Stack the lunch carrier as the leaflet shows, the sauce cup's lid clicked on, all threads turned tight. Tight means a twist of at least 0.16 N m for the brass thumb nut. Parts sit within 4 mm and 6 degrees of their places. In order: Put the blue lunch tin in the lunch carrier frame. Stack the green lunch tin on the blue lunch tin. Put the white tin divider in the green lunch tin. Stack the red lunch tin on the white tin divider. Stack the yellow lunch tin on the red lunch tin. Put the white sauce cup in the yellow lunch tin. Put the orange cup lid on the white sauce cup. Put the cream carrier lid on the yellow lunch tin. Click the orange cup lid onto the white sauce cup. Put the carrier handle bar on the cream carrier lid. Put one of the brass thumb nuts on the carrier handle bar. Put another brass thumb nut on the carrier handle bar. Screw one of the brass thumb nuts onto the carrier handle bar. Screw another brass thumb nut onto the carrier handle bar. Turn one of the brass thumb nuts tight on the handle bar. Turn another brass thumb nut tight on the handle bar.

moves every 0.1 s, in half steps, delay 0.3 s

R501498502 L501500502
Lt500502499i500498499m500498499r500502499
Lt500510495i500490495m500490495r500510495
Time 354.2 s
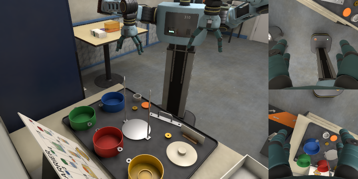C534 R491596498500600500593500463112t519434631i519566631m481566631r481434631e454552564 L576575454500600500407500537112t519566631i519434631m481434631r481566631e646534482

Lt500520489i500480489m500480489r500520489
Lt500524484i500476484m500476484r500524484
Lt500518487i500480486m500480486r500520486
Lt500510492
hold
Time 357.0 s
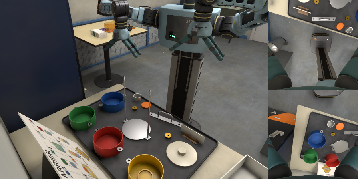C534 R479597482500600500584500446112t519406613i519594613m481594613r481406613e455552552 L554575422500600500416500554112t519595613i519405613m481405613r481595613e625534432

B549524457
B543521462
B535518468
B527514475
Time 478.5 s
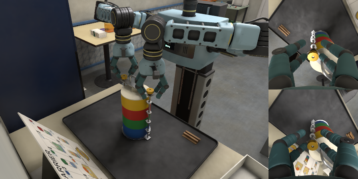C534 R487594426500600500597500525032t518476631i519524631m481524631r481477630e461549497 L513594391500600500403500475032t519524631i519476631m481477630r481523631e590543381

R491500480498336501500t500504500i500495500m500496500r500503500 L511498526500336500500t500495500i500505500m500504500r500495500
R494500479498336501500r500504500 L506498528500336500500
R499498485t500504500m500496500r500504500 L503498520500388500500t500495500m500504500
R500500500498482501500t500504500i500497500m500496500r500504500 L501500504500482500500t500499500i500501500m500501500r500499500
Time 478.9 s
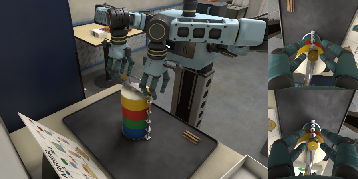C534 R483594423500600500533500595031t518476631i519524631m481524631r481476631e462552495 L517594393500600500468500405031t519523631i519476631m481476631r481524631e593539382

R503500514500572500500i500495498m500495499r500504499 L500500489500572500500t500492497i500512496m500512496r500488496
R504498524500628500500t500514495i500477490m500478491r500522491e494484519 L498500482500628500500t500484493i500525489m500525489r500475489e495520491
R509498524500652500500t500524488i500463478m500463479r500537479 L493498479500652500500t500479490i500531483m500533483r500467483e491518493
R513498525500660500500t500522488i500467479m500462477r500538477 L489498481500660500500t500506503i500492504m500501501r500500501
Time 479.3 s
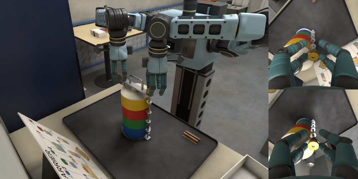C534 R483594421500600500496500600022t518481631i519519631m481520631r481480631e462553494 L517594395500600500504500400022t519519631i519480631m481479631r481520631e593538383

R518498521500664500500t500490504i500515507m500501501r500501501 L484498485500664500500t500511505
R521498518502664499500t500489504i500517507 L481498488498664501500i500486506
R524498513502664499500t500490504i500517506m500501501r500501501 L478500493498664501500
R526500508501664497500 L476500498498664501500m500503500
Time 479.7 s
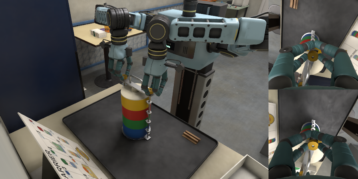C534 R485594424500600499568500573000t518492627i519502624m481517630r481481630e461550497 L516594392500600500432500427002t519511629i519493627m481480631r481518631e591542381

R519500506500612500500t500492501i500510501m500506500r500496500 L484500502500612500500t500507500i500492500m500496500r500505500
R504500505500518500500m500507500 L499500503500518500500i500493500r500506500e496498501
R491498503500430500500r500496499 L514500503500428500500m500496499r500506499
R481498500500372500500t500499500i500502500m500502500r500498499 L523498505498372501500r500502499
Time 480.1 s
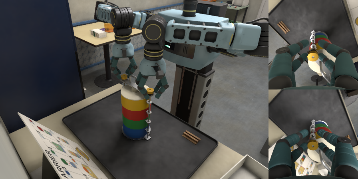C534 R488594426500600500600500495021t518481631i519518630m481520631r481479632e462547497 L512594390500600500400500505020t519518631i519482631m481480632r481520632e587545381

R477500495500348500500 L524498508498348501500
R478500491500340500500m500499500r500501500 L522498513500340500500r500499500e519480506
R482500485500338500500 L519498519500338500500e515478507
R485500482500336500500 L517498524500336500500e512474510
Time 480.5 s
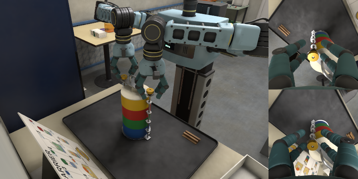C534 R487594426500600500597500525033t518475631i519524631m481526632r481475631e461549497 L514594390500600500403500475033t519525631i519476631m481475631r481525631e590543381

R491498480498336501500t500505500i500496500m500494500r500505500 L513498525500336500500t500495500i500505500m500505500r500495500e506474511
R496500478498334501500r500505500 L508498527500336500500e500472513
R500498481498362501500t500505500i500496501m500494500r500505500 L502500525500362500500t500495500i500505500r500495500
R500500487498408501500t500501500i500499500m500498499r500501500 L500500517502408499500t500499500i500502500m500501500r500499500
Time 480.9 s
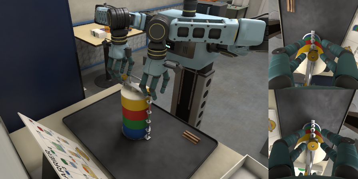C534 R484594423501600500543499590033t518476631i519524631m481525631r481476631e462552495 L516594393500600500457500410033t519525631i519476631m481475631r481524631e593539382

R501500496t500507497i500489496m500488495r500511496 Lt500491497i500514496m500514496r500486496
Rt500514494i500478491m500477490r500523490 Lt500482492i500526488m500527488r500473488
Rt500517492i500474487m500472486r500528486 L501498504500494500500t500479490i500532482m500533482r500467482
Rt500511495i500483491m500473487r500526487 Lt500507503i500490503m500501500r500500501
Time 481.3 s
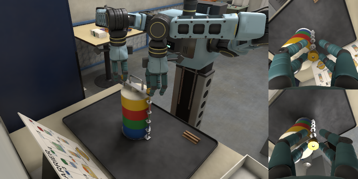C534 R483594420500600500476500597024t518481631i519520631m481520631r481480631e463554492 L517595396500600500524500403022t519519631i519481631m481479631r481520631e592537384

Rt500490505i500514506m500500501r500500501 Li500485506m500500501r500500501
Rt500489505i500515507 Lt500510504m500501501
R500498506500526500500i500513506 L501500497500526500500
R499498515500574500500r500502500 L503500490500574500500m500503500
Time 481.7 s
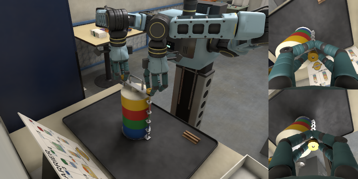C534 R483594420500600500471500596000t518491627i519505625m481518631r481481630e463554493 L517594396500600500529500404009t519514630i519489628m481480631r481520632e592536384

R499500522500618500500m500498500r500503500 L500500483500618500500r500497499
R503500526500646500500 L499500479500646500500m500503499
R509500526500658500500m500497499r500504499 L493498479500658500500m500504499e492524490
R513500525502662499500 L489498481500662500500r500496499e487520494
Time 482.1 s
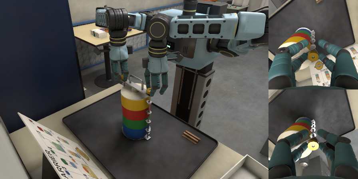C534 R483594421500600500491500600020t518482631i519517631m481520632r481480632e462553494 L517594395500600500509500400020t519518631i519482631m481480632r481520632e593538383

R518498521502664499500m500497499r500505499e500478513 L484498485498664501500m500504498e482518496
R521498518501664497500m500497499 L481498488498664501500m500505498e477520495
R524498513500664500500m500496499 L478498493498664501500e475520496
R526500508500664500500r500506498 L477498500500664500500r500495498e471518497
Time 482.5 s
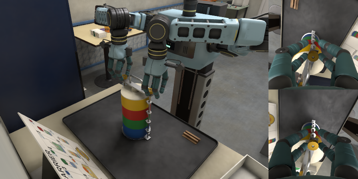C534 R484594424500600499568500573020t518482631i519518631m481519632r481480632e461551497 L516594392500600500432501427020t519518631i519482631m481480632r481520632e591542381

R518500504500610500500t500494500i500507500m500503499r500499498 L484498502500610500500t500506500i500493500m500498498r500502498
R504500505499516498500m500504499r500498498 L499500503501518502500m500497498r500503498
R491498503499428498500m500504499r500497498 L512500504501428502500m500496499r500504499
R481498500500372500500m500503500r500497499 L521500505501372502500m500497500
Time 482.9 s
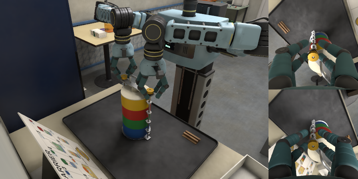C534 R488594426499600500600501495021t518481631i519518631m481520632r481480632e462547497 L512594390501600500400501505021t519519631i519482631m481481631r481520632e587545381

R477500495500348500500r500498500 L524498508500348500500m500498501r500502501e521480505
R478500491500340500500r500498501 L524498513500340500500
R482500485500338500500 L519498519500336500500m500499501
R485498482499336503500 L517498524500336500500
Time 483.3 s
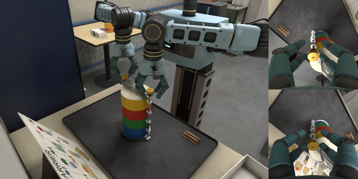C534 R486594426500600500597500526033t518476631i519524631m481524631r481477630e461549498 L514595391500600500403500474033t519524631i519475631m481477630r481524630e590544381

R491498480498336501500t500505500i500495500m500495500r500504500 L511500526499336498500t500495500i500505500m500504500r500495500
R496500478498336501500r500504500 L508500527502336499500m500505500e498472513
R499500485498388501500t500505500i500495500r500504500 L503500520502388499500t500495500i500505500m500505500r500495500
R500500500498482501500i500496500m500497500r500504500 L501498504500482500500t500497499i500506499m500506499r500494499
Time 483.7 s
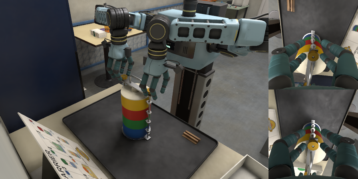C534 R484594423500600500542500591033t518476631i519525631m481524631r481475631e462552495 L516594393499600500458499409033t519524631i519475631m481476631r481524631e593540382

R501500515500572500500t500508498i500487496m500488496r500512497 L501498491500572500500t500486494i500522491m500522491r500478491
R504498524500628500500t500516493i500475488m500474488r500525489 L498498482500628500500t500477489i500534481m500535481r500465481
R509498526500652500500t500499500i500502500m500499500r500502500 L493498479500652500500i500529482m500535480r500465480
R513498525500660500500e495480517 L489498481500660500500t500510505i500486506m500500501r500500501e485522493
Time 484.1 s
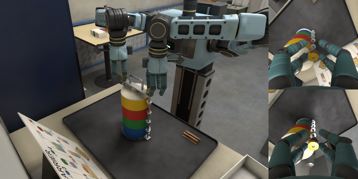C534 R483594421500600500495500600021t518482631i519518631m481520631r481480631e462553494 L517595395500600500505500400019t519518630i519482631m481481631r481519631e593538383

R518498521502664499500i500513505m500500501 L484498485498664501500t500512505i500484507e482516496
R521498518502664499500r500503500 L481498488498664501500
R526500512502664499500m500498500 L478500493498664501500
R526500508500664500500r500504500 L476500498500664500500t500501501
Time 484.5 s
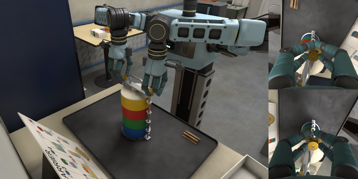C534 R484594424500600499568500574014t518484630i519514629m481519631r481480631e461551497 L516595392500600500432500426002t519511628i519493627m481481631r481519631e591542381

R518500504500612500500t500493501i500507501m500505500r500497500 L484500502500612500500t500506500i500493500m500495499r500504499
R504500505500518500500i500507500m500506499r500496499 L499500503500518500500r500505499
R489500504500430500500m500506499r500496499 L514498503498428501500m500495499r500505499
R481498500500372500500m500502500 L523498505498372501500m500498500r500502500e520482503
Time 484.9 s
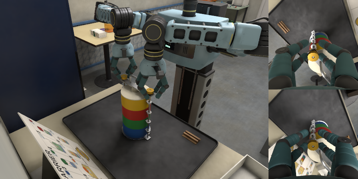C534 R488594426500600500600500495020t518482631i519518631m481520632r481479632e462547497 L512595390500600500400500505022t519519631i519482631m481480632r481520632e587545381

R477500495500348500500i500501500r500499500 L524498508500348500500
R480498490500340500500 L522498513500340500500
R482500485500336500500 L519498519500338500500
R485498482500336500500 L517500524500336500500e512476509
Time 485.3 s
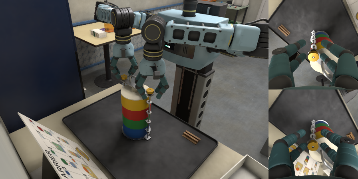C534 R486594426500600500597500526033t518475631i519524631m481525631r481475631e461550497 L514595391500600500403500474033t519525631i519476631m481475631r481525631e590543381

R490500478500336500500t501506500i500495500m500494500r500505500 L511500526500336500500t500496500i500505500m500505500r500495500e504474511
R494500479498336501500 L506498528500334500500e501470515
R500500481498362501500i500495500m500494500r500505500 L502498525500362500500t500496500i500505500m500505500r500494500
R500500489498408501500t500504499i500495499m500494498r500506499 L502498516500408500500t500499500i500501500m500502500r500498500
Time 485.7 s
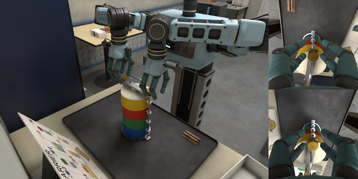C534 R483594423500600500542500591033t518476632i519525631m481525631r481475631e462553495 L517595393500600500458500409033t519525631i519476631m481475631r481525631e593540382

Rt500511496i500485495m500483494r500516494 Lt500491497i500515495m500515495r500484495
Rt499500500i500499501m500498500r500502500 Lt500480491i500530485m500531484r500469484
Rt500497501i500502501m500499500r500502500 Lt500473486i500539474m500541473r500459473
Ri500506502 Lt500507503i500489504m500501500r500500501
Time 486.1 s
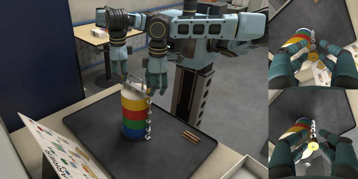C534 R483595420500600500475500597019t519483631i519518630m481519631r481480631e463554492 L517595396500600500525500403023t519520631i519481631m481480631r481520631e592537384

Rr500503500 Lm500500501r500501501
R500498506500526500500r500504499 L502498499500526500500t500510505i500484507
R501498515500574500500m500497499 L503500490500574500500i500491503m500502500
R501498521500618500500r500505499 L500500483500618500500r500498499
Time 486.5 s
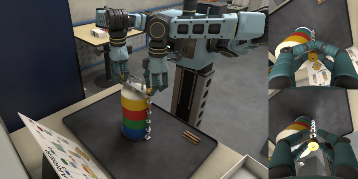C534 R483594420500600500471500596019t519482631i519517631m481519631r481480632e463554492 L517595396500600500529500404001t519511628i519494626m481481631r481519631e592537384

R505500526500646500500e491484522 L496500478500646500500t500499500i500499500m500503499
R509500526500658500500 L493498479500658500500t500499500r500497499
R513500525500662500500m500496499r500505499 L489498481500662500500m500504499e487520492
R519498523502664499500 L484500485500664500500e481518494
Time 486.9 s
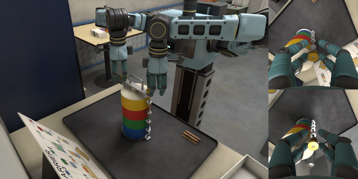C534 R483594422500600500509500600020t519482631i519518631m481519631r481480632e462553495 L517595394500600500491500400021t519519631i519482631m481480632r481520632e593540382

R521498518501666497500r500506498 L481500488500664500500m500505499r500496499e480516497
R526498514501666497500 L478498493498666501500
R526500508500664500500m500496499r500507498 L476498498499666503500m500505499r500495499
R519498506500612500500t500494500i500507500m500503499r500500498 L484498502498612501500t500507500i500494500m500498499r500502499
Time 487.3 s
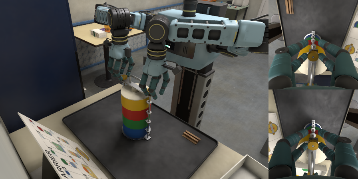C534 R485594425500600500582500557020t519482631i519518631m481519631r481480632e461550497 L515595391500600500418501443020t519518631i519482631m481480632r481520632e590543381

R504500505500518500500m500504499r500499498 L499500503500518500500m500497499r500503499
R491498503500428500500t500495500m500505499r500498498 L514500503500428500500m500497499r500504499
R481498500500372500500m500504500r500498499 L523500505500372500500i500497500m500497499e520486501
R477500495500348500500r500498500 L524498508500348500500m500498500r500502500e523480505
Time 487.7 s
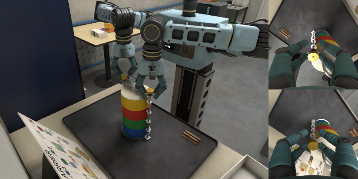C534 R488594426500600500599500484026t519479631i519521631m481520631r481479631e462547497 L512595390500600500401500516026t519521631i519479631m481479631r481521631e587545381

R480500490500340500500r500498501 L524498513500340500500e519476506
R482500485500336500500 L519498519500336500500e515478507
R485498482500336500500r500499501 L517498524500336500500e512476509
R490500478498336501500t500505500i500496501m500496501r500504501 L511498526500336500500t500494500i500505500m500504500r500496500
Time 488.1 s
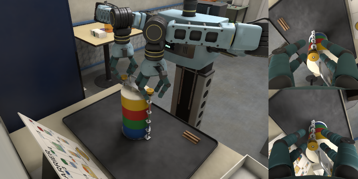C534 R486594425500600500589500545033t519476631i519525631m481524631r481477630e461551497 L515595391500600500411500455033t519525631i519476631m481476631r481524631e591543381

R494500479498336501500i500496500 L506498528500336500500
R499500485498388501500t500505500i500495500m500495500r500505500 L503500520500388500500t500494500m500504500r500496500
R500500500498482501500t500504498i500494498m500494498r500506498 L502500506500482500500t500499500i500501500m500501500r500499500
R503500514498572501500t500513495i500479492m500480492r500521492 L501498491500572500500t500492497i500512496m500512496r500488496
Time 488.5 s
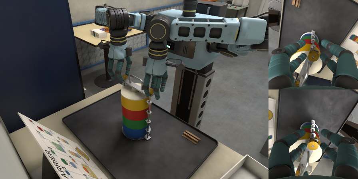C534 R483594422501600500522499598029t519478631i519523631m481523631r481477631e462553494 L517595394500600500479500402028t519522631i519477631m481478631r481523631e593539382

R504498524500628500500t500521490i500469484m500469484r500532483 L498498482500628500500t500484493i500523490m500523490r500477490e495520491
R509498526500652500500t500518491i500472485m500468483r500533482 L493498479500652500500t500481491i500528486m500530486r500471486e490522491
R514498527500660500500t500490505i500513506m500500501r500500501 L489498481500660500500t500507502i500492503m500500501r500499501e485520493
R519498523500664500500t500488505i500515507 L484498485500664500500t500511505e479520495
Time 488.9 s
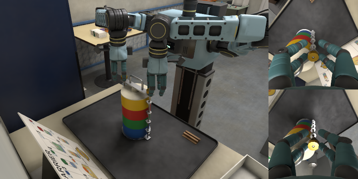C534 R483595422500600500521500598000t519492626i519505625m481518630r481482631e462553495 L517595394500600500479500402006t519511628i519489628m481482630r481519630e593540382

R523498517502664499500 L481498488498664501500m500501501
R526498512501664497500i500508502e507476502 L478500493498664501500r500498501
R526498508501664497500t500499500r500503499 L476500498498664501500m500503500
R518500504500612500500t500494500i500507500m500505500r500497499 L484500502500612500500t500507500i500493501m500496500r500504500
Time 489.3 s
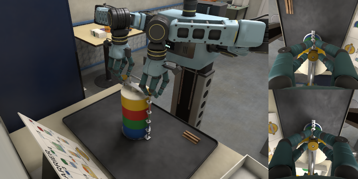C534 R485595425500600499582501557014t519484630i519513630m481519631r481479632e461551497 L515595391500600501418501443014t519516630i519486629m481480631r481520631e591543381

R504500505500518500500m500506500r500496499 L499500503500518500500m500495500r500505500
R489500504500428500500i500505500m500506500r500496499 L514500503500428500500m500495499r500505499
R481498500500372500500m500502499r500498499 L523500505498372501500r500502499e520486501
R477498495500348500500 L524498508498348501500m500499499e523480505
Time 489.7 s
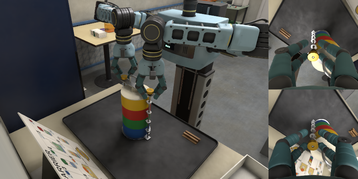C534 R489595426500600500599500484026t519479631i519521631m481521631r481477632e462547497 L512595390500600500401500516025t519521631i519479631m481478632r481522632e587545381

R480498490500340500500m500499500 L522498515500340500500e519478506
R482500485500338500500 L519498519500338500500m500501500e515478507
R485500482500336500500 L516498522500336500500e512478509
R490500478498336501500t500505500i500495500m500495500r500504500 L511500526500336500500t500495500i500506500m500504500r500495500e506476511
